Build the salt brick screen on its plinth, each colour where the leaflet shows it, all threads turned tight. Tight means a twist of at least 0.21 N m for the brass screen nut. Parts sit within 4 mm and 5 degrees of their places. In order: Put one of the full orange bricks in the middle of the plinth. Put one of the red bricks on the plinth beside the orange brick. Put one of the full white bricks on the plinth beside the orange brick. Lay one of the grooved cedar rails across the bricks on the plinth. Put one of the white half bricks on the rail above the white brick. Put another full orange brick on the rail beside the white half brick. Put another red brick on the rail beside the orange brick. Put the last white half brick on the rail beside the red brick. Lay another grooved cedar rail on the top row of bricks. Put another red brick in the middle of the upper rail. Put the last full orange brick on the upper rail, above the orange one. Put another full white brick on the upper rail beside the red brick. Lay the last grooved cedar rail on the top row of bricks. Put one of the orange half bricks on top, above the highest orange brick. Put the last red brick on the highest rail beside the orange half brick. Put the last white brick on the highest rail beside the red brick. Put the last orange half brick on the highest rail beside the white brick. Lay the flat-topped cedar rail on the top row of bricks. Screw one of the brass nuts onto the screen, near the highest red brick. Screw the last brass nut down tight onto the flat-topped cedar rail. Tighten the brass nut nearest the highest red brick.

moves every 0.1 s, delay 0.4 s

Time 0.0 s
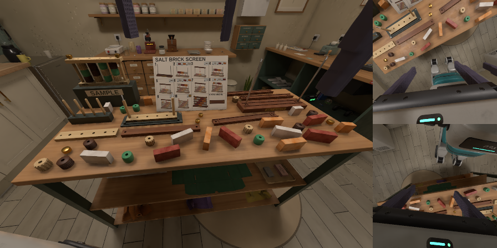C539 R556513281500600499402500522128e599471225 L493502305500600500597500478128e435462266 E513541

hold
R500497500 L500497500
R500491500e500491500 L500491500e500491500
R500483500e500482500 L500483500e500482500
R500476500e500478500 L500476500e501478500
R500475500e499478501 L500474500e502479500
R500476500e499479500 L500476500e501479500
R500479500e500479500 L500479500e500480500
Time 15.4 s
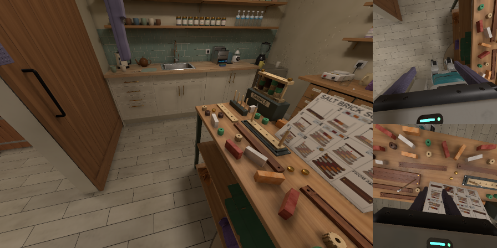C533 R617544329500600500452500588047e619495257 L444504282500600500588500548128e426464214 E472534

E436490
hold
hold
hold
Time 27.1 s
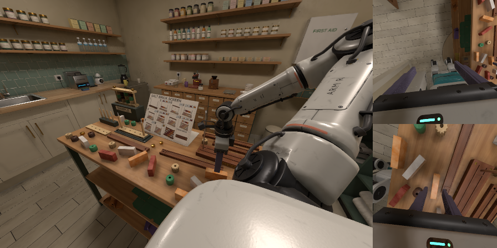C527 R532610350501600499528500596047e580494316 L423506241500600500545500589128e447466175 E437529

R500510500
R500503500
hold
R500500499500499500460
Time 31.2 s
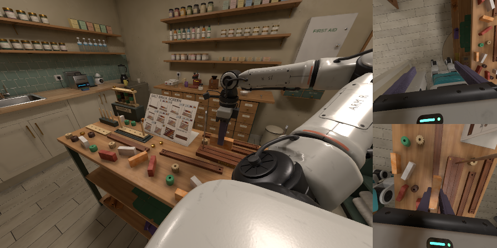C527 R540584365500600499545501589025e591504311 L423507241500600500545500589128e447466175 E437529

R522526513
R511529507
R504530502
R500525500e499509507
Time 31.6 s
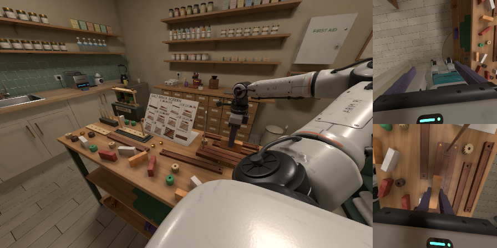C527 R557597375500600499545501589025e592509312 L423507241500600500545500589128e446466175 E437529

R500518500e500508505
R499512499
R499508500
R500504499
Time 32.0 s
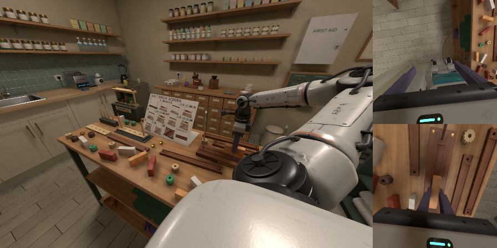C527 R560609377500600499545500589025e592512316 L423507241500600500545500589128e447467175 E437529

R500501500
hold
hold
R500502500500499500522
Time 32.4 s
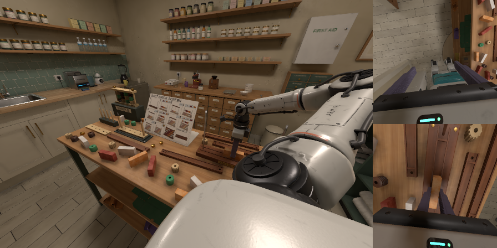C527 R560613377500600499545500589025e592514317 L423506241500600500545500589128e447466175 E437529

hold
R500502500500500500500
hold
hold
hold
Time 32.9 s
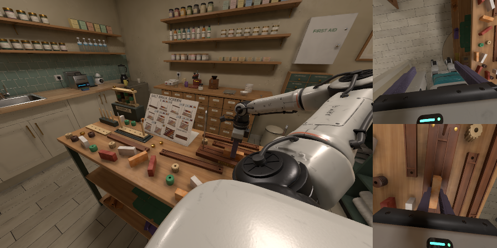C527 R560613377500600500545500589025e592514317 L423506241500600500545500589128e447466175 E437529

R500493500
R500483500
R497472499
R493463496500501500500
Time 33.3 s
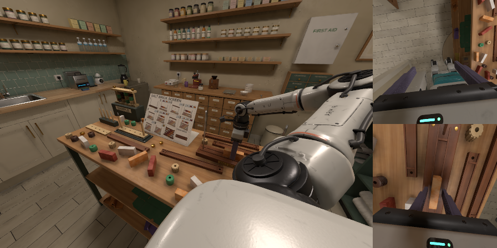C527 R560614377500600499545500589047e592514317 L423506241500600500545500589128e447466175 E437529

R484463491500503500500
R472469486500504500500e498491495
R463474483499505500500
R461476482499505500500
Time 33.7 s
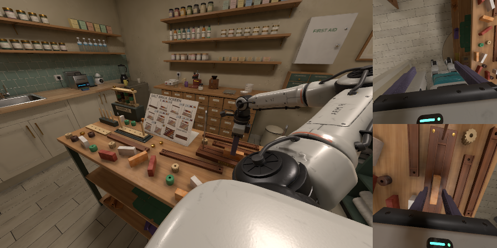C527 R559603376500600500546500589047e592510314 L423506241500600500545500589128e447466175 E437529

R462476482500505500500
R462476482500506501500
R462477482499506501500
R463478482499505501500
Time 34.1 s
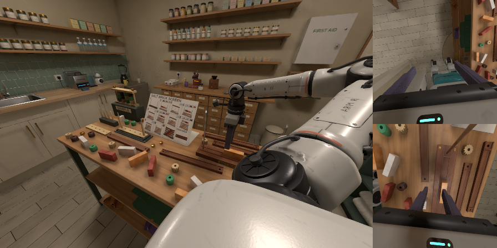C527 R545590369501600500552500586047e590505313 L423506241500600500545500589128e447466175 E437529

R468480485500504501500
R475484488500503501500
R484490492499502500500
hold
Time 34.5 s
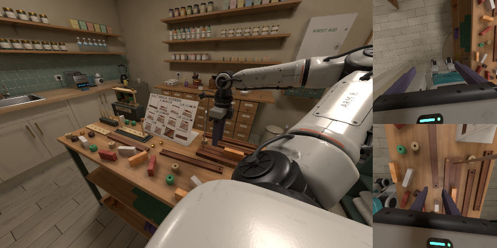C527 R528579361501600500559500581047e586501315 L423506241500600500545500589128e447466175 E437529

R499500500
R500500500500500501500
R500500500
hold
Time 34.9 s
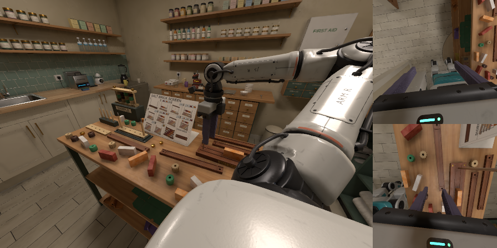C527 R521575358501600499561500579047e584500318 L423506241500600500545500589128e447466175 E437529

B497500500
B489500500
B476500500
B462500500
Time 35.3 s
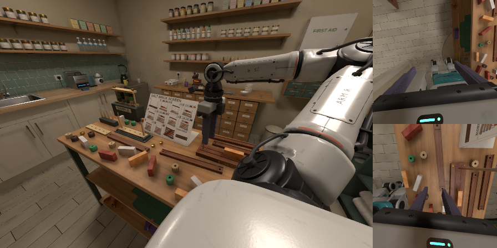C527 R521575358500600499561500579047e584500318 L423506241500600500545500589128e447466175 E437529

B451500500
B444500500
B440500500
B438500500
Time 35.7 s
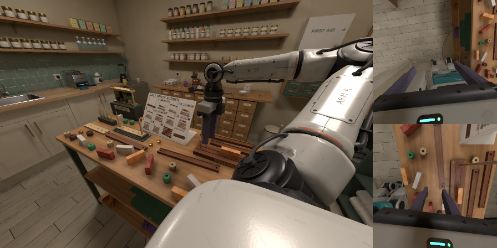C527 R521575358501600499561500579047e584500318 L423506241500600500545500589128e447466175 E437529

B438500500
B441500499
B448500499
B458500500
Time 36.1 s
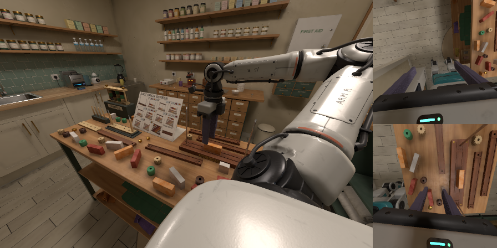C527 R521575358500600499561500579047e584500318 L423506241500600500545500589128e447466175 E437529

B469500500
B480500500
hold
hold
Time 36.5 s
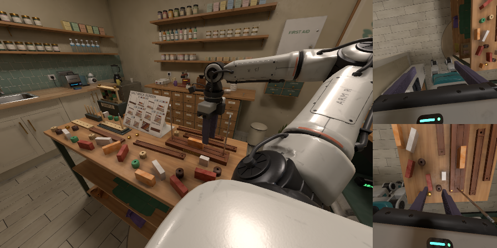C527 R521575358500600500561500579047e583500318 L423506241500600500545500589128e446466175 E437529

hold
hold
hold
hold
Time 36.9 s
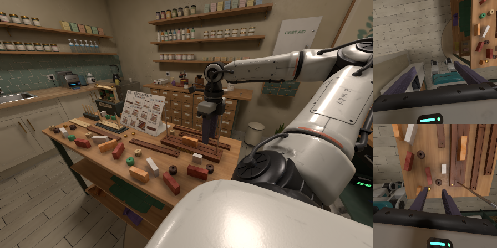C527 R521575358500600500561500579047e584500318 L423506241500600500545500589128e447466175 E437529

hold
R498501500
R491506496500501500500
R483513491500502500500
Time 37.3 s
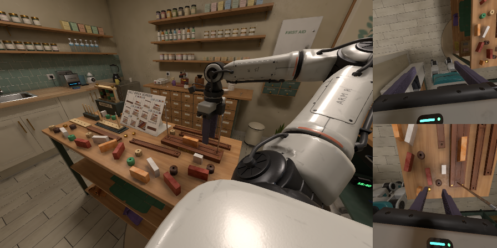C527 R521575358500600499561500579047e584500318 L423506241500600500545500589128e446466175 E437529

R474519487500504500500
R468523485500505500500
R464526484500505500500
R462527483500505501500
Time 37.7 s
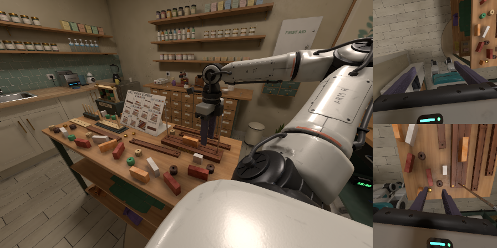C527 R517578356500600499563500578047e582500320 L423506241500600500545500589128e447466175 E437529

R462527482500505501500
R463526483500505501500
R467523485500504501500
R472520487500504501500
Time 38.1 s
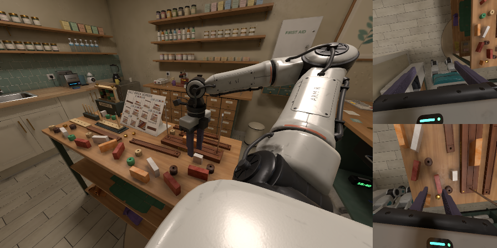C527 R500590348501600500569500572047e572503332 L423506241500600500545500589128e447466175 E437529

R476517489500504501500
R478515491500503501500
R483511493500502501500
R491505496e490499503
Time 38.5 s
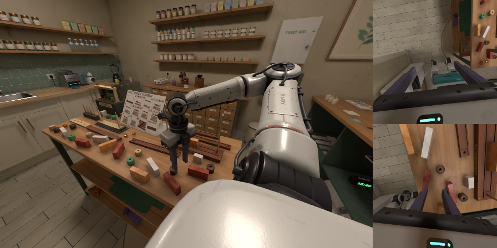C527 R487600341501600500574499568047e561514345 L423506241500600500545500589128e447466175 E437529

R498501498
hold
hold
R499511500
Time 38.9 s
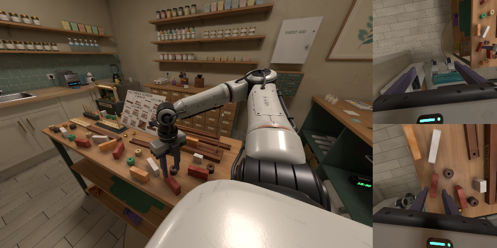C527 R481604339501600500575500566047e553516349 L423506241500600500545500589128e447466175 E437529

R499523500
R500530500
R500531500
R500527500500500500500
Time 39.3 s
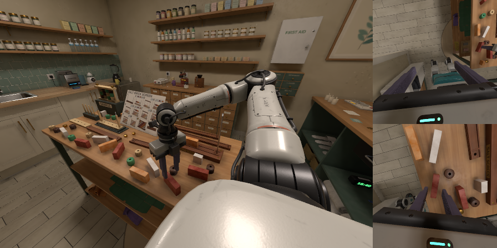C527 R481607339500600500575500566047e553517349 L423506241500600500545500589128e447466175 E437529

R500520500
R500511500
hold
hold
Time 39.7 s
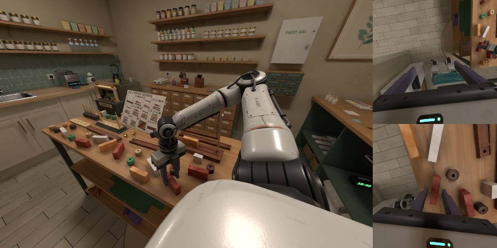C527 R481618339501600500575500566047e547518351 L423506241500600500545500589128e447466175 E437529

R500500500500500500460
R500500500500500500460
R500500500500500500460
R500500500500500500460
R500500500500500500475
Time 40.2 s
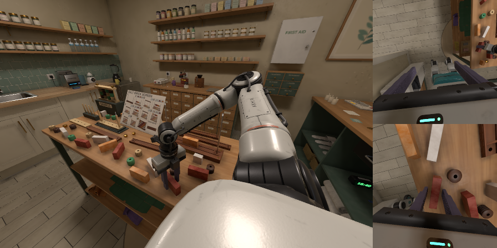C527 R481621339501600500575500566047e546518351 L423506241500600500545500589128e447466175 E437529

hold
hold
hold
hold
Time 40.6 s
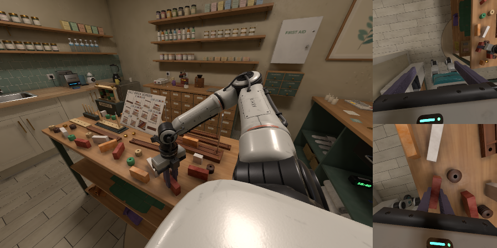C527 R481621339500600500575500566025e546518351 L423506241500600500545500589128e447466175 E437529

hold
R500486500
R500471500
R501458500500501500500
R503452502500504500500
R510461507500513500500
R517475512500521499500e523499491
R522483516500527499500e521484485
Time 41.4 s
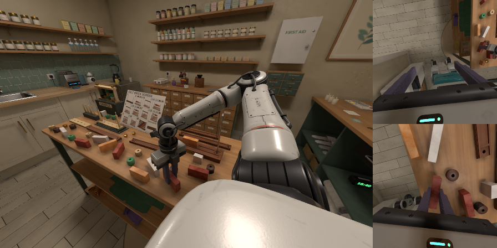C527 R481610339500600500576500565025e551517349 L423506241500600500545500589128e447466175 E437529

R525485519500531499500e521476481
R526486519500533500500
R527486520501533500500
R526486519501532499500
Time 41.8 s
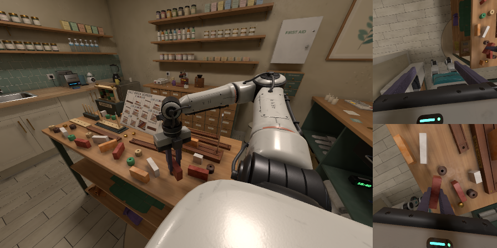C527 R488597343500600499591500542025e561515345 L423506241500600500545500589128e447466175 E437529

R525486519500532499500
R525486519500532499500
R525486518501531500500
R522488515501527500500
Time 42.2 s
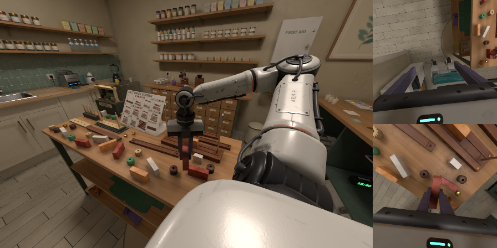C527 R499592352500600499600500493025e569504335 L423506241500600500545500589128e447466175 E437529

R517490513500521499500
R511494508500513499500
hold
R501498500500501500500
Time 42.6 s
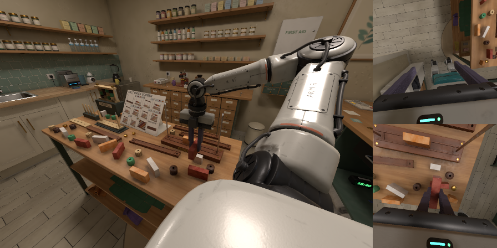C527 R509586360500600500586500449025e574497327 L423506241500600500545500589128e447466175 E437529

hold
hold
R499500500 B504500500
B513500500
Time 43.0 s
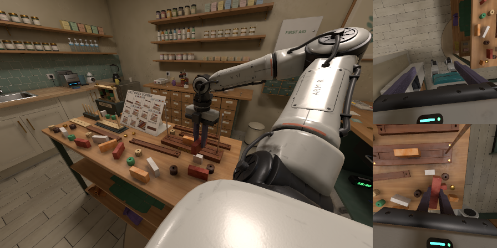C527 R512585362500600499579499439025e574496325 L423506241500600500545500589128e447466175 E437529

B525500500
B536500499
B547500499
B555500499
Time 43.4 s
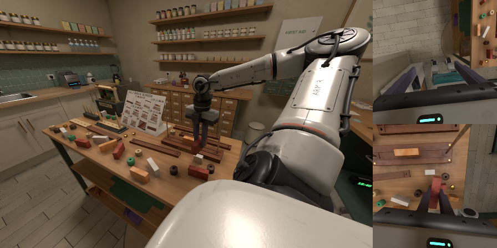C527 R512585362500600499579500439025e573496326 L423506241500600500545500589128e446467175 E437529

B560500499
B563500499
B563500499
B561500499
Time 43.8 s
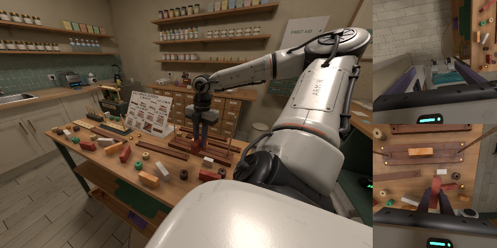C527 R512585362500600499579499439025e573496325 L423506241500600500545500589128e446466175 E437529

B557500499
B551500500
B542500500
B531500500
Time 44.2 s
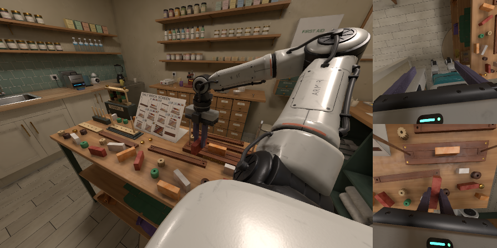C527 R512585362501600499579499439025e577496324 L423506241500600500545500589128e450466173 E437529

B519500499
B508500500
hold
hold
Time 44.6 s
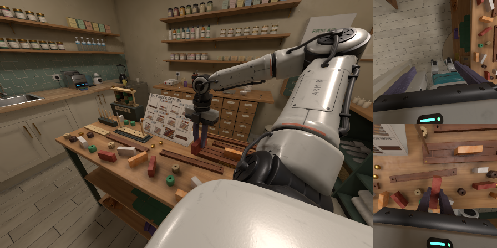C527 R512585362501600499579499439025e574496325 L423506241500600500545500589128e447466175 E437529

hold
hold
hold
hold
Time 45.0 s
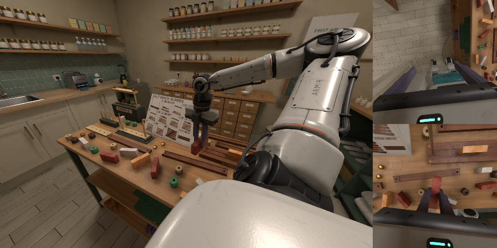C527 R512585362500600499579499439025e574496326 L423506241500600500545500589128e446466175 E437529

hold
hold
hold
hold
hold
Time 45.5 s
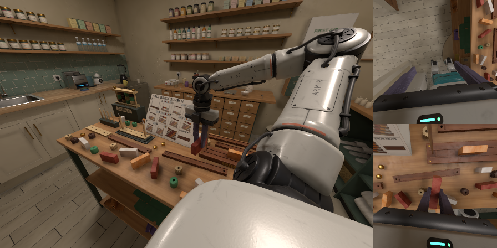C527 R512585362500600499579499439025e574496325 L423506241500600500545500589128e447466175 E437529

hold
R506499504500508500500
R512498510500516500500
R518497514500523500500
R521497517500528500500
R523497519501531500500
R524497519501531499500
R524497519500531499500
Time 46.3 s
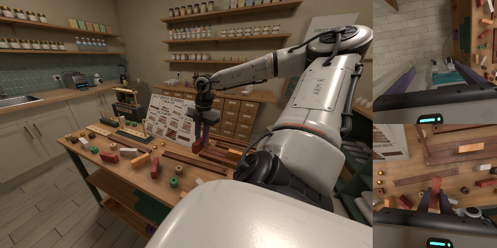C527 R515585365500600499568499427025e574494323 L423506241500600500545500589128e447466175 E437529

R524497519500532500500
R524497519501532500500
R524498518501531499500
R524503519500531499500e496501505
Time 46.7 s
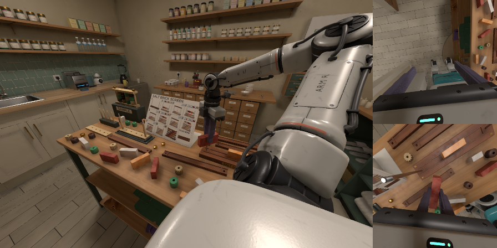C527 R527584374500600499522499403025e573491321 L423506241500600500545500589128e447466175 E437529

R522512518500530500500
R515527512500520500500
R507538505500510500500
R502536501
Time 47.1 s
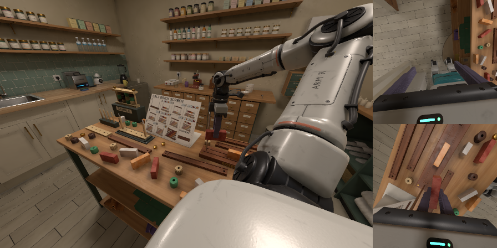C527 R537584382500600499474499403025e571490321 L423506241500600500545500589128e447466175 E437529

R501528500
R501524499
R501524499
R501523499
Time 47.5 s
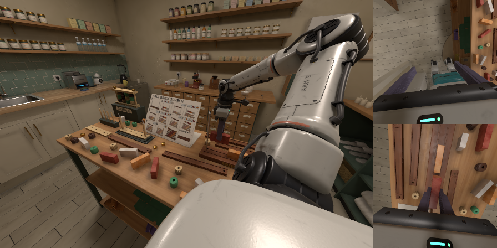C527 R542596385500600499455499411025e570494327 L423506241500600500545500589128e447466175 E437529

R502520499
R501515499
R500510499
R500504500
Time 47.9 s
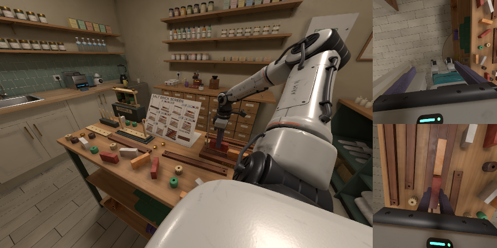C527 R542608385500600499455499411025e569498331 L423506241500600500545500589128e447466175 E437529

hold
hold
R500502500500500500522
hold
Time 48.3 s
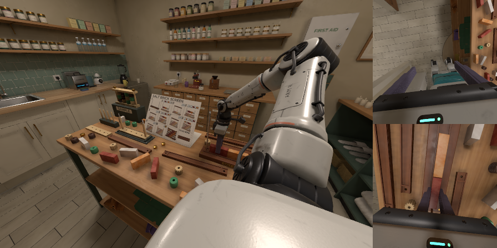C527 R542613385500600499455499411025e569500333 L423506241500600500545500589128e447466175 E437529

hold
hold
hold
hold
R500498500
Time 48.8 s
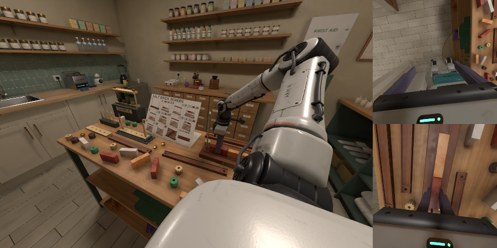C527 R542613385500600500455500411025e569500333 L423506241500600500545500589128e447466175 E437529

R500487500e504496494
R500474500
R499461499500499500500
R498453497500496500500
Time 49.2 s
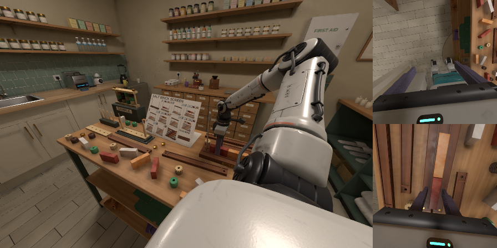C527 R542613385500600499455499411047e569500333 L423506241500600500545500589128e447466175 E437529

R494450493500489500500
R490454488499482500500e508488480
R487467484499475500500
R485482482500470500500
